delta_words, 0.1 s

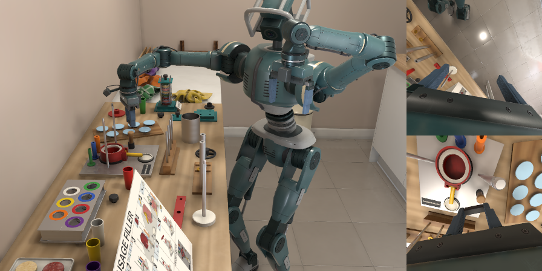R -292 680 1542, 0 100 0, -44 0 90, 43. L 253 437 1125, 0 100 0, 68 0 -73, 110. Base. Camera 826, 0 43 90, 100 -1 0

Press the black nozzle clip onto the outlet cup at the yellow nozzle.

R right 4 near 26 cw 9 close 10 L right 0
